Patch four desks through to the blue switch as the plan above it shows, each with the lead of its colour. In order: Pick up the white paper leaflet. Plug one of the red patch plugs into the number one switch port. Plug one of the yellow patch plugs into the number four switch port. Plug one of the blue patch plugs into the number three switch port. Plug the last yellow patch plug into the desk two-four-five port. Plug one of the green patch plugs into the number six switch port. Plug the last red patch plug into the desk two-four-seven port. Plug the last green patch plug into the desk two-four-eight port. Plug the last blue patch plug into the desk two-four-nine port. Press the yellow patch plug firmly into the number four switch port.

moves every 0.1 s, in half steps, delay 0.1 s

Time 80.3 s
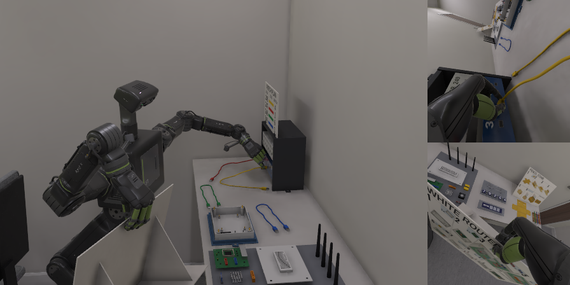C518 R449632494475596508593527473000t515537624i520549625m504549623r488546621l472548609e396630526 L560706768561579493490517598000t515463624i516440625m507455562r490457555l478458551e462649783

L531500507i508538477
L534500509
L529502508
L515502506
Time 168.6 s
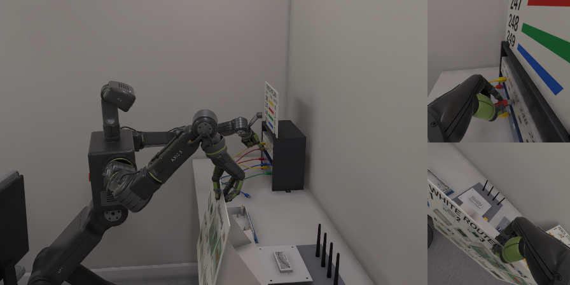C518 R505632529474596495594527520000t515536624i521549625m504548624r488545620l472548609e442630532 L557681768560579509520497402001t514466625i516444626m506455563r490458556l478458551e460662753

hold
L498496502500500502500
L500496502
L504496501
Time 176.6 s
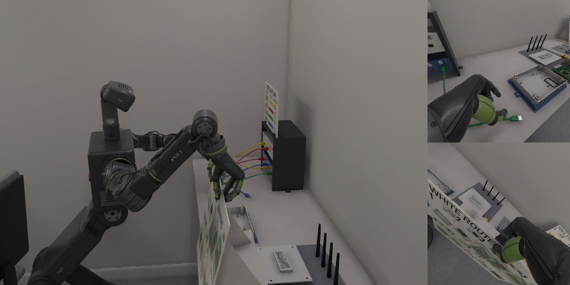C518 R504632529474596495594527520000t515536624i521549625m504548624r488545620l472548609e442630532 L501699709489579440402499517018t515476625i515430625m507457574r490460566l478461560e418677782

L471526470500530498500
L478542477500522500500
L486550488500514500500
L493546497
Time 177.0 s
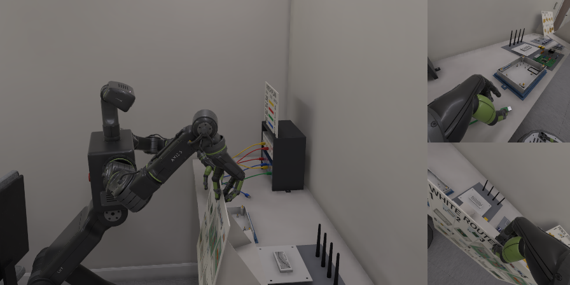C518 R504632529474596495594527520000t515536624i521549625m504548624r488545620l472548609e442630532 L496707703477579443407499536018t515476625i515430625m507457574r490460566l478461560e420680781

L496534501
L498518502
L498504502
hold
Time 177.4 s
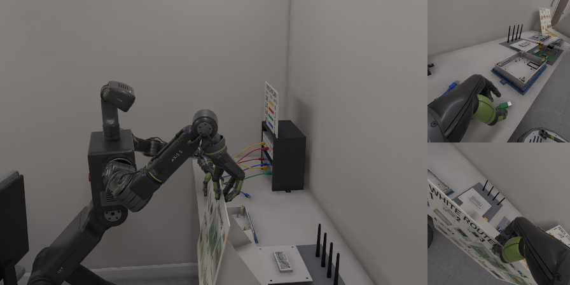C518 R504632529474596495594527520000t515536624i521549625m504548624r488545620l472548609e442630532 L495713703476579443408500538018t515476625i515430625m507457574r490460566l478461560e420683779

hold
hold
hold
hold
L498498502
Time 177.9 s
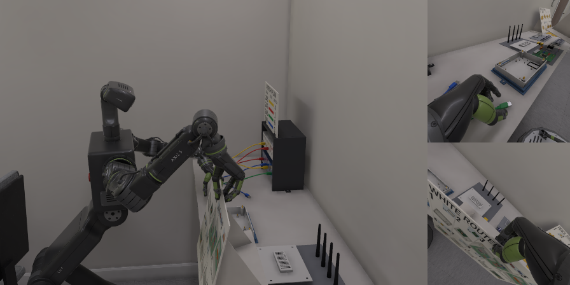C518 R504632529474596495594527520000t515536624i521549625m504548624r488545620l472548609e442630532 L495713702476579443407500538018t515476625i515430625m507457574r490460566l478461560e419683779

hold
hold
L498506500
L499514496498498500500
L501524492498496500500
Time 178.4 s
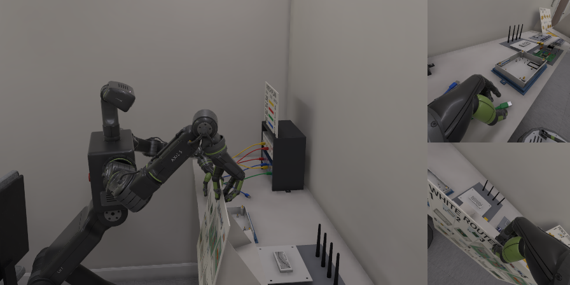C518 R504632529474596495594527520000t515536624i521549625m504548624r488545620l472548609e442630532 L495714703476579443407500538018t515476625i515430625m507457574r490460566l478461560e419683779

L500530490500496498500
L499532490
L499528494500498500500
L500520498
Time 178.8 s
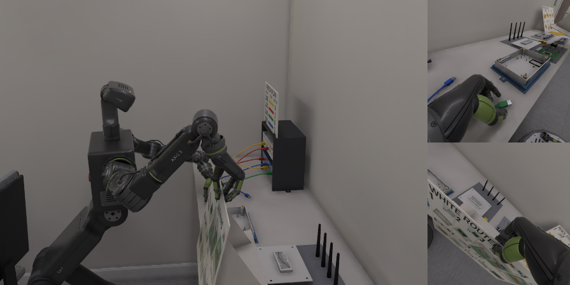C518 R504632529474596495594527520000t515536624i521549625m504548624r488545620l472548609e442630532 L496720700478579442407500536018t515476625i515430625m507457574r490460566l478461560e419686778

L498510500
L498504500
hold
hold
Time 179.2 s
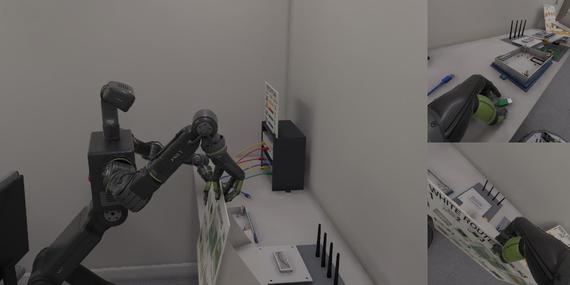C518 R504632529474596495594527520000t515536624i521549625m504548624r488545620l472548609e442630532 L496723700478579442406500535018t516476625i515430625m507457574r490460566l478461560e419688777

Lt499494500i500504500
hold
Li500504500
Lt499494499i500505500
Lt499495499
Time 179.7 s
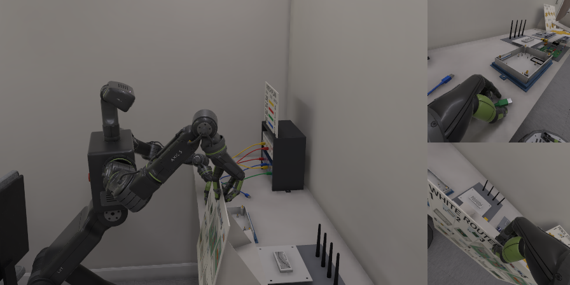C518 R504632529474596495594527520000t515536624i521549625m504548624r488545620l472548609e442630532 L496723700478579442406500535011t516471625i515434625m507457574r490460566l478461560e419688777

Lt498495500i500505500
Li500505500
Lt499496500i500505500
Lt499495500
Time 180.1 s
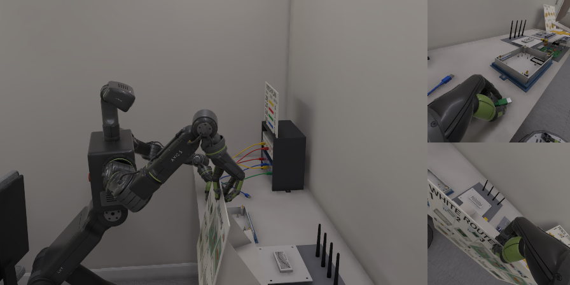C518 R504632529474596495594527520000t515536624i521549625m504548624r488545620l472548609e442630532 L496723700478579442406500535004t516466625i515439626m506456574r490460566l478461560e419688777

Lt499493498i501507498m500500499
Lt501482493i503518493m500500497r500499498l501499498
Lt502472487i505528486r500500497
Lt503470486i506529485m500500497r500500497l501500497
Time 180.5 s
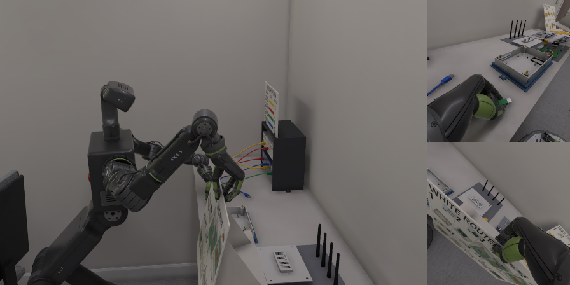C518 R504632529474596495594527520000t515536624i521549625m504548624r488545620l472548609e442630532 L496723700478579442406500535001t516465625i516441626m507456573r490460565l479461559e419688777

Lt502470486i505530485m500500497r500500497l501500497
Li505529485m500500497r500500497
Lm500500497r500500497l500500498
Lm500500497r500500497l500500498
